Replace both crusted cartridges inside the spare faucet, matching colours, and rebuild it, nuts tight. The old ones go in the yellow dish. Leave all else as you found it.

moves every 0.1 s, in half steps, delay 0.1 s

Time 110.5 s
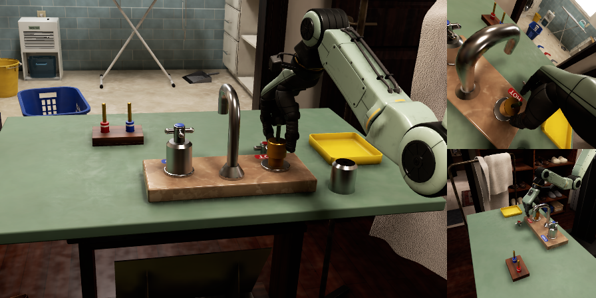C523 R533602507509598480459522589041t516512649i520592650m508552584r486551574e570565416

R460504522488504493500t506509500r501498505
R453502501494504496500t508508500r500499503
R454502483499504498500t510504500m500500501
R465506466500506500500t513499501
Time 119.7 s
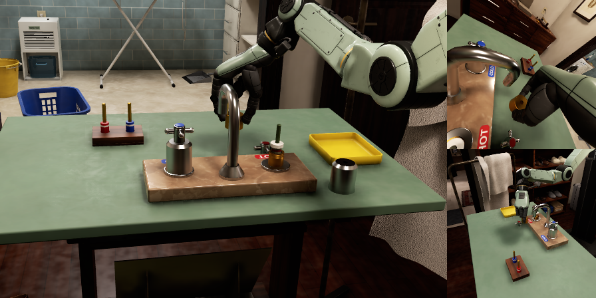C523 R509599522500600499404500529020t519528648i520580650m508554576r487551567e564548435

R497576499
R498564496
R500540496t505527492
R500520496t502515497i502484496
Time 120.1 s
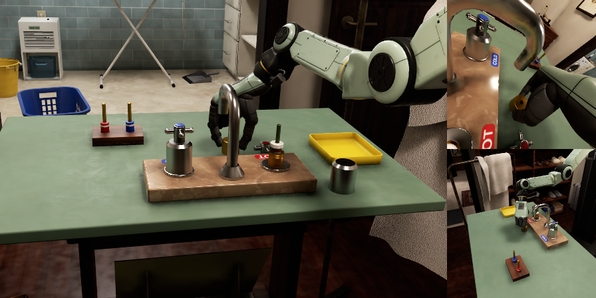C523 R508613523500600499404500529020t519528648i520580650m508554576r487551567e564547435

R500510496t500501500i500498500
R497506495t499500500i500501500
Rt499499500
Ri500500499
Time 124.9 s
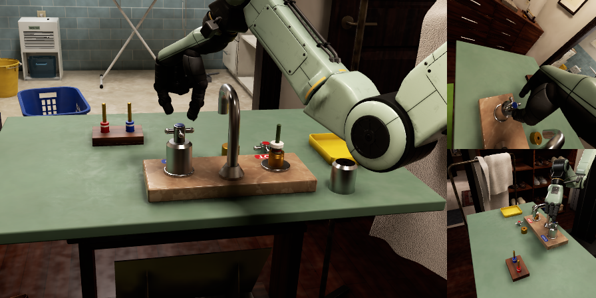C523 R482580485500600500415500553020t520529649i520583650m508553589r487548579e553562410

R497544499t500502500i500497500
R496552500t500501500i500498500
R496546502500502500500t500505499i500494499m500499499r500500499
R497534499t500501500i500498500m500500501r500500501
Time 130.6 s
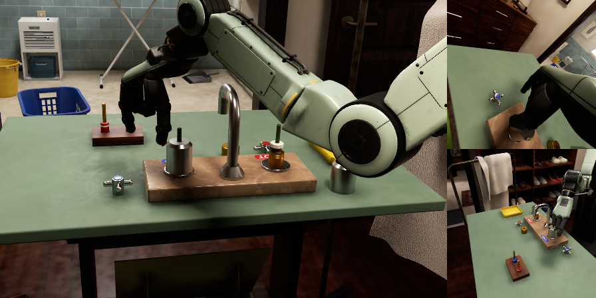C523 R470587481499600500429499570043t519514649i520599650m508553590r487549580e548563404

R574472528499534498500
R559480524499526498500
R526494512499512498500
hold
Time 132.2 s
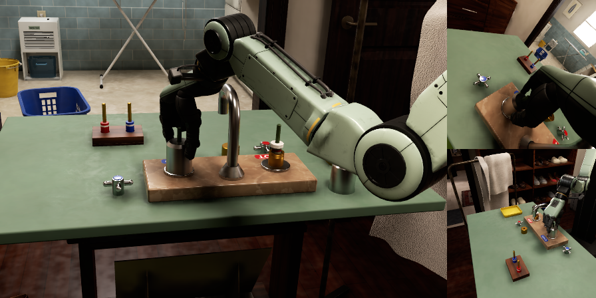C523 R482599486500600500443500582031t519521649i519591650m508553590r487549580e555568401

R496504500t500504500i500494500
Rt501500500i500497500
Rt501506499i501492499m500500498r500500499
Rt501512498i502487498m500499496r500500496
Rt501516497i502484497
Rm500500496r500500496
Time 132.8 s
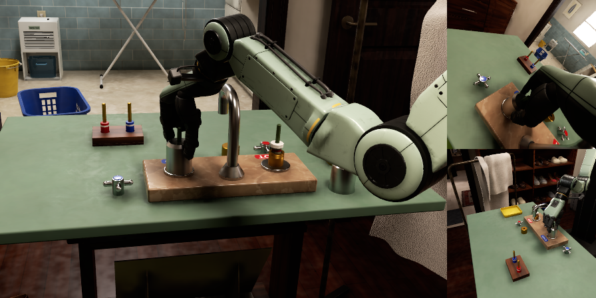C523 R482599486500600500443500582028t519523649i520588650m508552587r487549576e555568401

Rt501517497i502483497m500500496r500500497
Rm500500496r500500497
R497504499m500500496r500500497
R497502499m500500496r500501497
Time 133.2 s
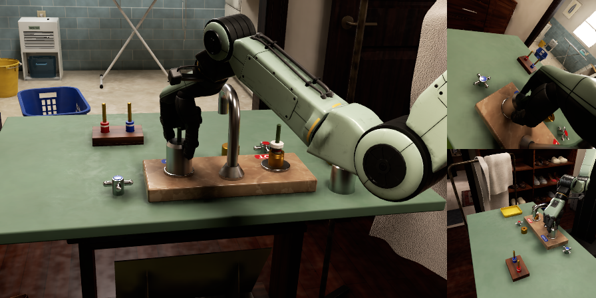C523 R482599486499600500443500582027t519523649i519588650m508552582r487549573e555568401

R497502499
Ri502483496m500500496r500501497
hold
hold
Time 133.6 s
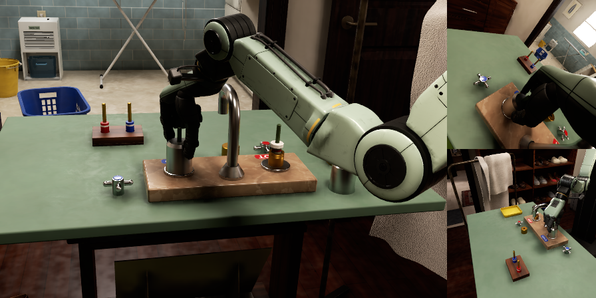C523 R482599485500600500443500582027t519523649i519588650m508552577r487550569e555568401

R497474499m500502499r500501498
R497446499
R497436499
R496436500499500498500
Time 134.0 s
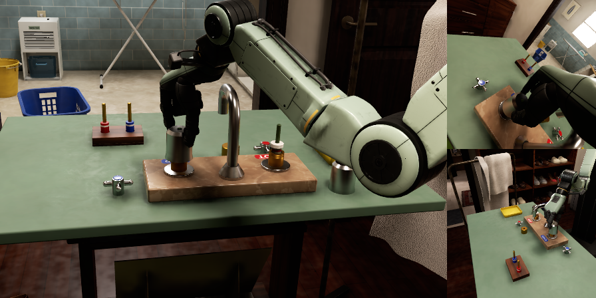C523 R482589485499600500443499582028t519524649i519588650m508554576r487551567e553566403

R496436500
R496442506
R490460529499504498500
R482482558499510498500
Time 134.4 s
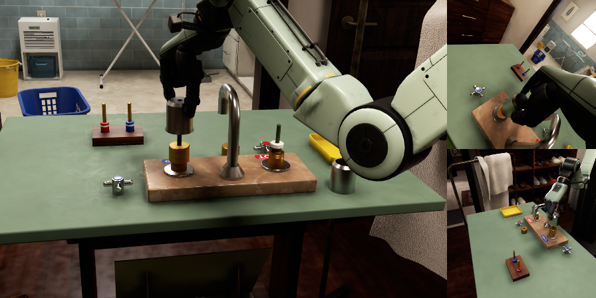C523 R482575488500600500444500583028t519523649i519588650m508554576r487551567e548561407

R477508580499512498500
R476526592500514500500
R477540589501516502500
R479548580501516502500
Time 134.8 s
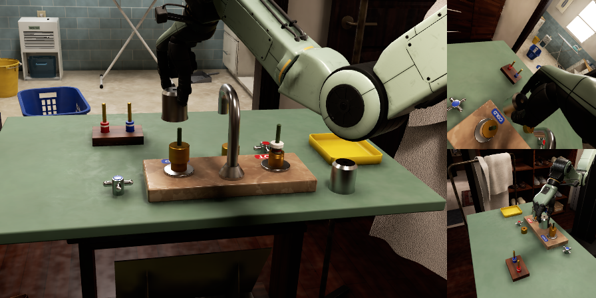C523 R477579506501600499452501588028t519523649i519588650m508554576r487551567e543551418

R482560563503512501500
R485570547503508501500
R492576533
R493576521
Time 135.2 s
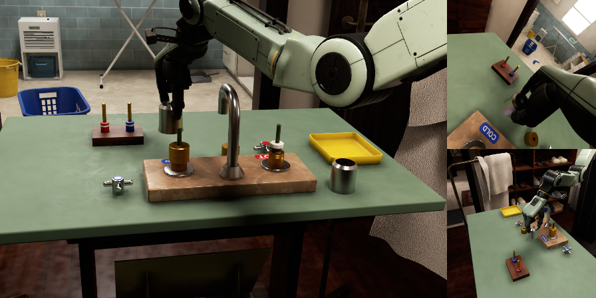C523 R475593518501600499458501591028t519523649i519588650m508554576r487551567e540544423

R495576512
R496570504
R496550502
R497528499t501512498i502487498r500501500
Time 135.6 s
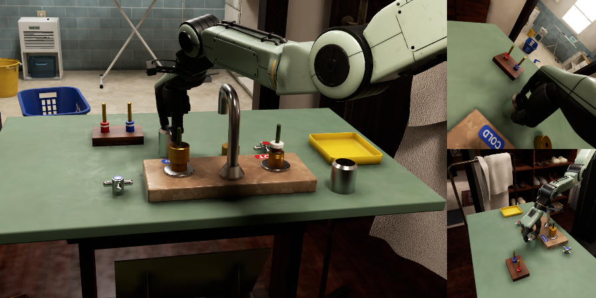C523 R474607519501600499458501591028t519523649i519588650m508554576r487551567e540543424

R497514499t500504500i500496500r500501500
R496510500t500499500i500501500r500499500
Rr500499500
Ri500501500
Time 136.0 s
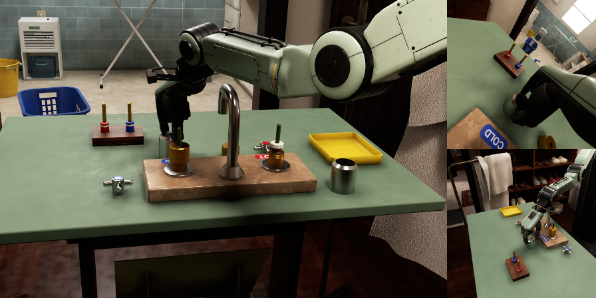C523 R474608519500600500458500591031t519521649i519590650m508554576r487551567e540543424

Rt500499500
Rt500497500i500503500
Rt500493500i500507500m500499504r500499504
Rt500492500i500508500m500499507r500499506
Rt500495500m500500507r500497508
Rt501498500m500500507r500499507
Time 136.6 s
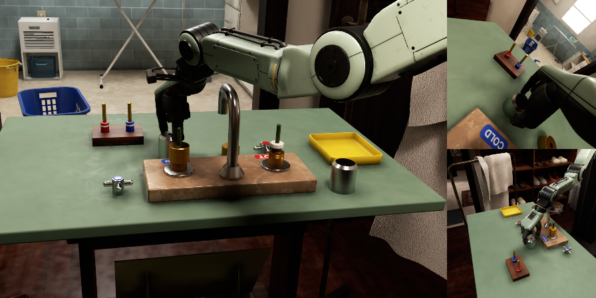C523 R474608519500600500458500591042t519514649i519597650m508553581r487549572e540543424

Rm500499506r500500506
R498488501t500506500i500497500m500499506
R498458501i501495500r500500502
R496438493t500505500
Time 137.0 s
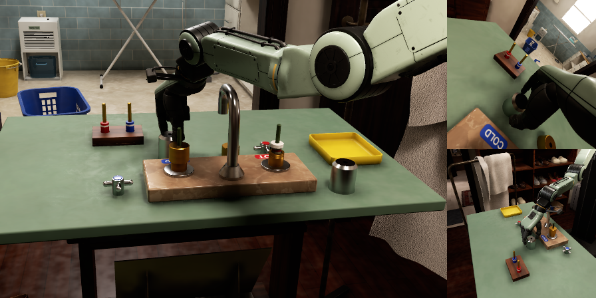C523 R475605519500600500458500591039t519516649i519597650m508552589r487549579e541544424

R500434478t500501500i500498500
R506442462499504498500t500505499i500495499m500500498r500500499
R509452446499510498500t500500499i500498500m499500500r500500501
R513462431499516498500t500502500i500497500
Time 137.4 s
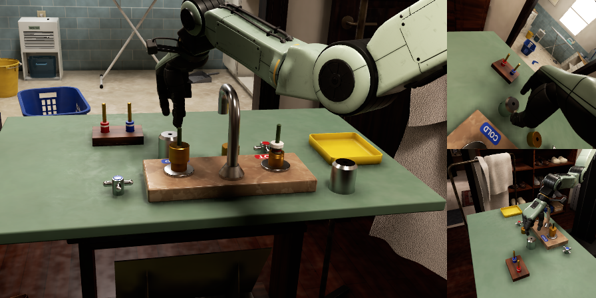C523 R476590513500600500460500592032t519521648i520592650m508553589r487548579e542550418

R515470417497522499500t501499500i500501500m500500501r500500501
R518478406497524499500
R519484399499524498500t500499500
R516490414498522496500
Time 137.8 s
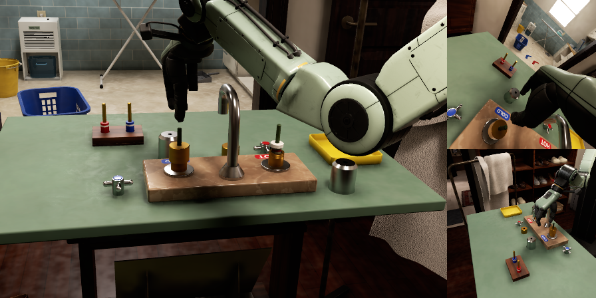C523 R480583494499600501475499597032t520521648i520592650m508552590r487548580e545561405

R506498454
hold
hold
hold
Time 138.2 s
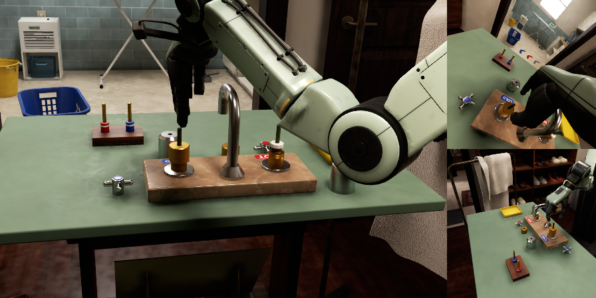C523 R482581485500600500483499598033t519520648i520592650m508553590r487548580e545563402

hold
R495526498
R495548498
R496558500
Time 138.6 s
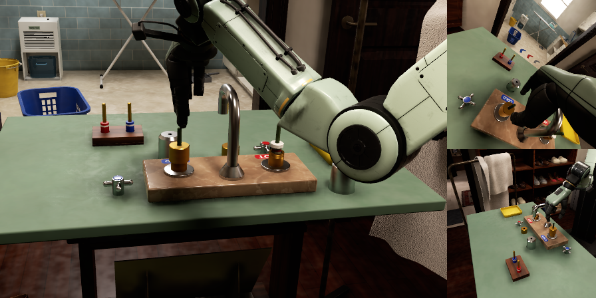C523 R482585485501600500482500598033t519520648i520592650m508553590r487548580e546564401

R496554502t500502500i500499500
R497554499t500501500i499500500
R497552499t500506500i500494500m500500499r500500499
R496536500t500501500i500499500m499500500
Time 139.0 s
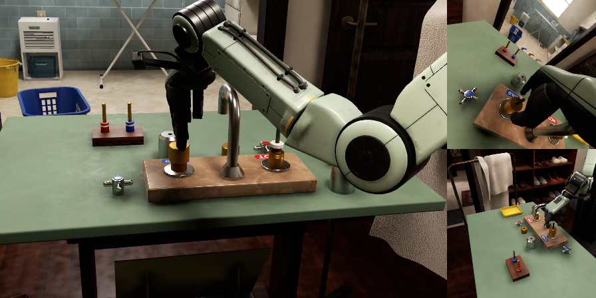C523 R482596485501600500483500598032t520521648i519592650m508553590r487548580e549566399

R496520500t500503500i500496500m499500500
R496512500t500503500i500495500m500500501
Ri500495500r500500501
Rt500504500i500499500
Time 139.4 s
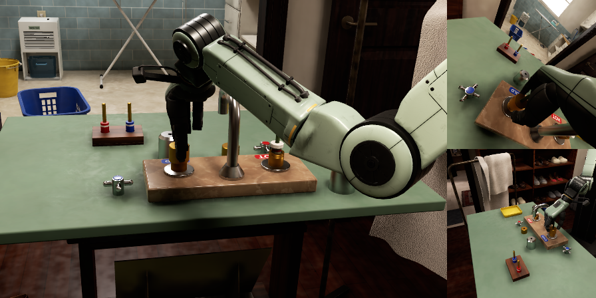C523 R482599485500600500483500598025t520525649i520587650m508552589r487548579e549566399

Rt500504500i500501500
hold
Rt500504500
hold
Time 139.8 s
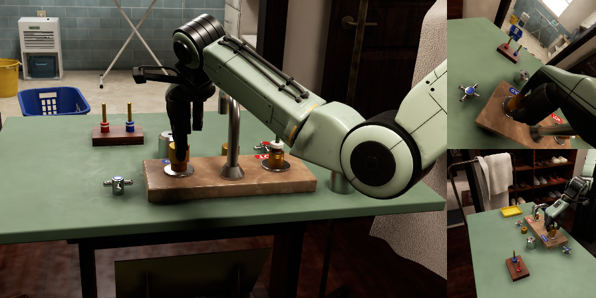C523 R482599485500600500483500598021t520530649i520588650m508552589r487548580e549566399

Rt500499500i500499500
Rt500510498i501488498m500500498r500500498
Rt502520495i503478495m500500496r500500496
Rt502527492i504472492
Rm500500496r500500496
Rt502527492i504473493m500500496r500500497
Rm500500496r500500497
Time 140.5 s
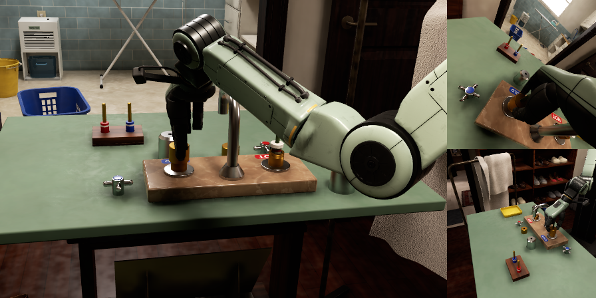C523 R482600485500600500483500598018t520532648i520585650m508553585r487549575e549566399

Rm500500496r500500497
R496504500500496500500
R496504500500470500500i504473492m500500496r500501497
R496504500499444498500
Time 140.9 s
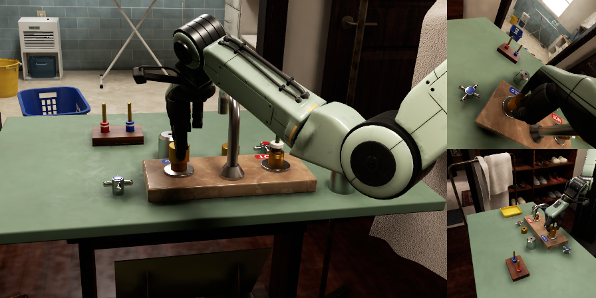C523 R482599485500600500478500598018t519532648i520585650m508553581r487549572e551567399

R496504500500434500500t503524493i504476494m500500497r500501497
R496504500500432500500t502521494i503479495m500501497
R496504500500430500500t503524493i504476494r500501498
R496504500498430501500t503527491i504473492r500502499
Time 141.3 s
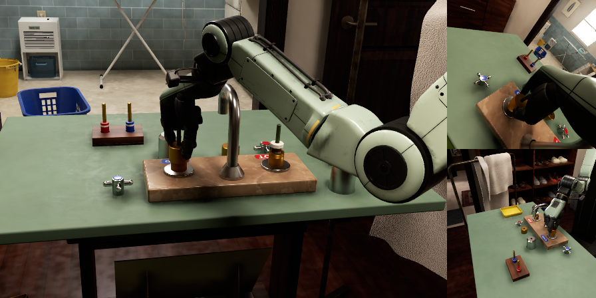C523 R482599485501600500433500575018t519532648i520585650m508554577r487550569e556568402

R496504500498432501500
R495504498498432501500t504527491
R495504498498450501500
hold
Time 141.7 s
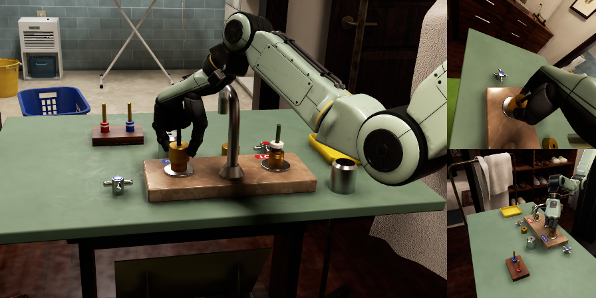C523 R482599485500600500405500532018t518532648i520585650m508554576r487552568e557564410

R495504498499496498500
hold
Rt505526492i504476493
Rt503513497i502488498
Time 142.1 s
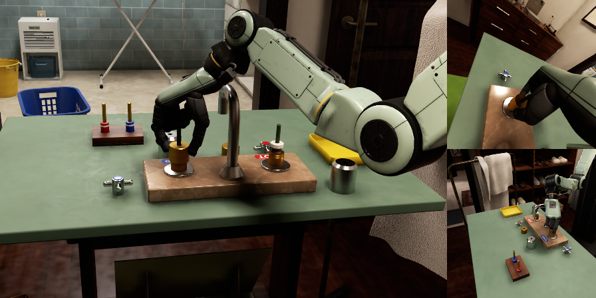C523 R482599485500600500404500527019t518531648i520584650m508554576r487552568e557564411

R495504498500504500500t499500500i500500501
R494504496500506500500t500499500i500501500
R495506498499506498500
R488508512496504493500t501501499i500501499
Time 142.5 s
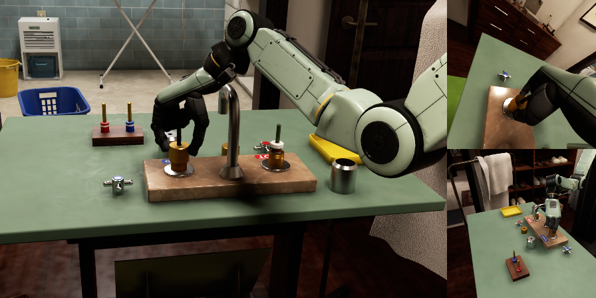C523 R482599485500600500405500530022t517528649i520586650m508554576r487552568e557564410

R477510531494502483500t501500500i500502500
R468512543493502477500t500497499i500506500m500500502r500499501
R463512538492504475500t500497499i500506500m500499506r500498506
R461512526493504477500t502500499m500500507r500497508
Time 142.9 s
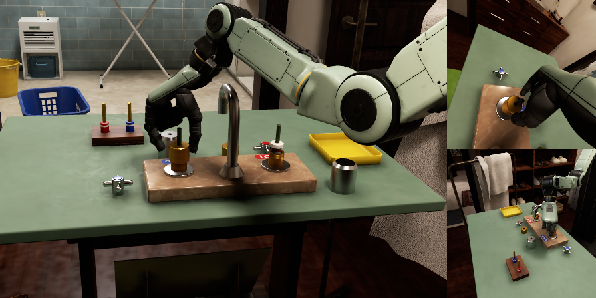C523 R478601492515599494406516531036t516517648i520591650m508554578r487550570e546551420

R461510515494506479500t504503500i500501500m500500507r500498508
R459506502496508482500t505506500m500500507r500499506
R454506489496508487500t507507500m500499506
R463506474498508492500t510507500m500499504r500500502
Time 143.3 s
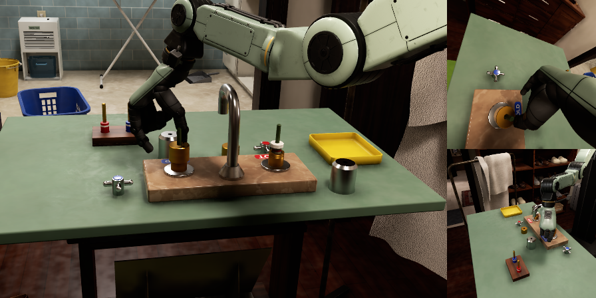C523 R471602494528595489410530533033t512520647i520592650m508553587r487548578e535535426

R477506462500510496500t513503501
R496508455499510498500t514498502m500500501r500500501
R516508461500510500500t509493502
R531506476500510500500t503493501
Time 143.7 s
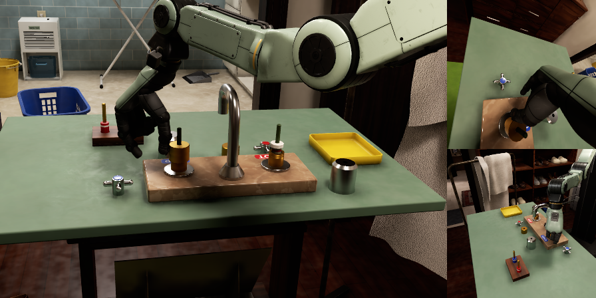C523 R470602485528595487413531538029t525524649i520592650m508552589r487548580e536543420

R537506493500510500500t497496500
R537506511499508498500t494498500
R532506524499506498500t492498500
R519504539499508498500t491500500
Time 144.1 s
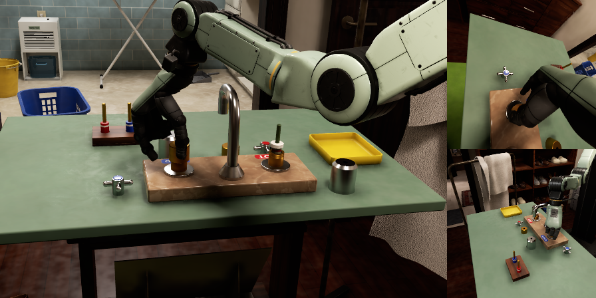C523 R478602485527595486415530543035t526518649i520592650m508553589r487548580e542550418

R506504548499508498500t490503499
R485502547502506499500t492507499
R468502538502506499500t496509499
R456502519499508498500t500509499
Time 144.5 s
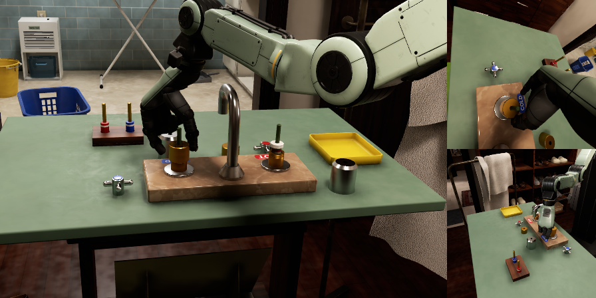C523 R477602495527595484418531548037t513516648i520592650m508553589r487548580e539542424

R453502501500508500500t503509500
R460502482502508499500t506507500
R469504469502508499500t508503501
R487508460500508500500t509498501
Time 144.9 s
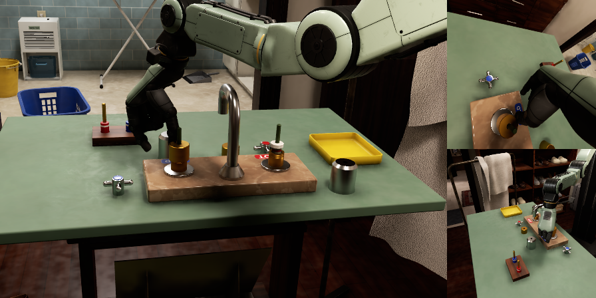C523 R469602492526595483420531552023t513530647i520592650m508553589r487548580e534538424

R506508459500510500500t509493502
R526508467499510498500t507490502
R539508483499508498500t503487502
R542506504499506498500t499489501
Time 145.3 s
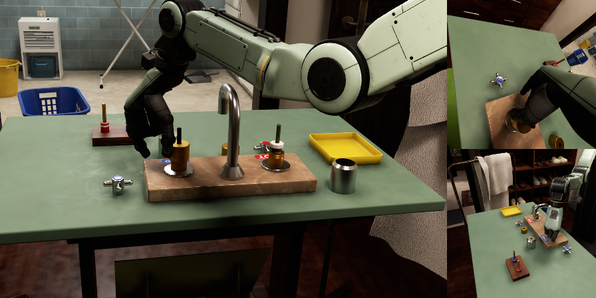C523 R474602485525595482424531557028t526525649i520592650m508553589r487548580e539548417

R538506519499506498500t496491500
R526506534499508498500t494496500
R511504546500508500500t493500499
R494502546500508500500t494504499
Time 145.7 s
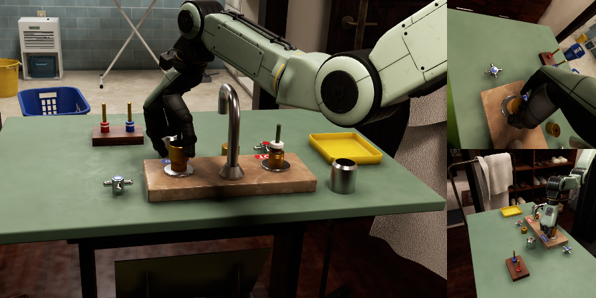C523 R480602491524595480427531561042t521511649i520592650m508553589r487548580e542549420

R477502540499508498500t496509499
R462502528500508500500t499510500
R453502510500508500500t503511500
R454504489502508499500t507511500
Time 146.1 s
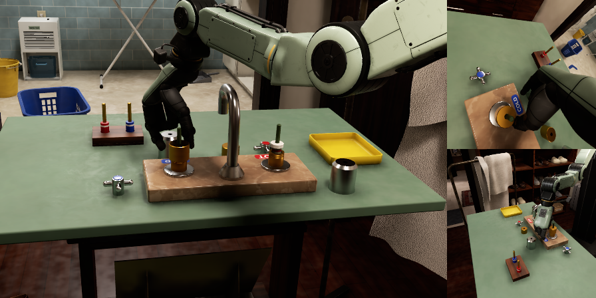C523 R475602497523595478430531565035t510518648i520592650m508553589r487548580e537539425

R462504472502508499500t509508500
R475506459500508500500t511503501
R495510453500508500500t511495502
R519510462499510498500t509490502
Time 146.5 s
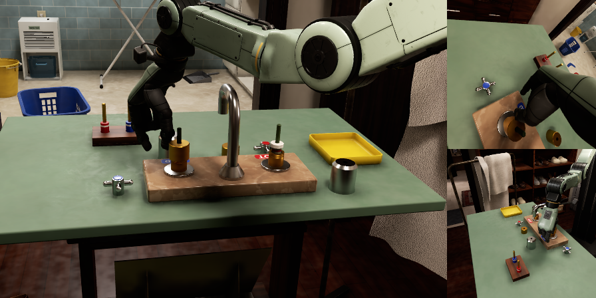C523 R470601490521595478433531568021t520532647i520592650m508553589r487548580e535543420

R535508476499510498500t505488502
R540506496500508500500t501489501
R542508513500508500500t497491501
R532506529499508498500t495495500
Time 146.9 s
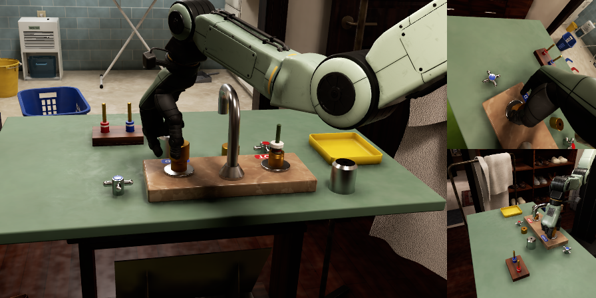C523 R479602487519595477438530572036t528517649i520592650m508553589r487548580e542551416

R519504539499506498500t494499500
R502504544499506498500t493504500
R484502544500508500500t493508500
R468500534500508500500t496512499
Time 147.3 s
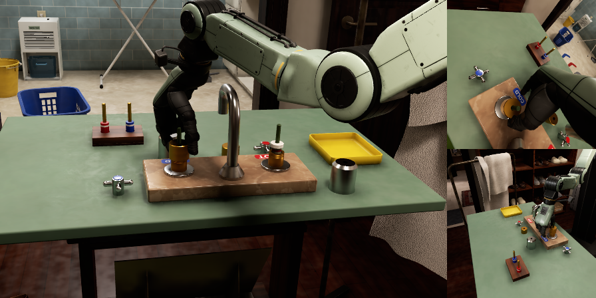C523 R481602496519595475442531575043t516510649i520592650m508553589r487548580e541547421

R456502519500508500500t502514499
R451502500502508499500t506512500
R454502480502508499500t508508500
R470504461505508502500t509501501
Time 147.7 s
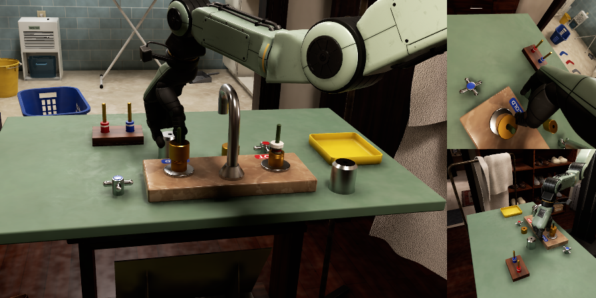C523 R473602497517595474446531578023t513530647i520592650m508553589r487548580e536540423

R487504455510510506500t509495501
R508502462515508508500t506492501
R522500473519506511500t502491501
R526498476520506513500t500493501
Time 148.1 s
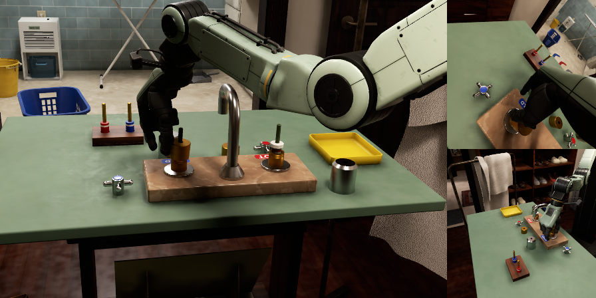C523 R473601489509598485448518584029t525524648i520592650m508553589r487548580e542555412

R535496476520504513500t497494501
R544492476521500512500t496499500
R534494483517498507500t496501500i500497500
R513500494506496504500i500496500
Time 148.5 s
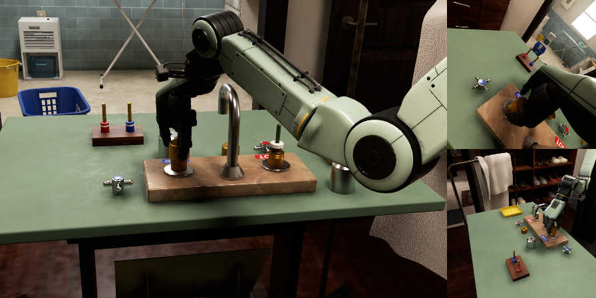C523 R482598485500600500448500586033t521520649i520591650m508553589r487548580e554568400

R498506501500496500500t498501500i500496500
R495508503499496498500i500496501
R496504500499496498500i500496501
R497502499499496498500i500495500
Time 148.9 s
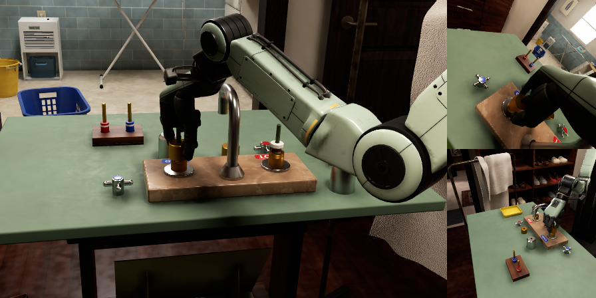C523 R482599485500600500445500584030t520521649i520587651m508553589r487548580e555568400

R497504499500478500500i500493500
R496506502500452500500t500505499i500493498
R498506501500438500500t501514498i502485497m500500497r500500497
R500502500498454501500t502523495i504477493m500500496r500500496
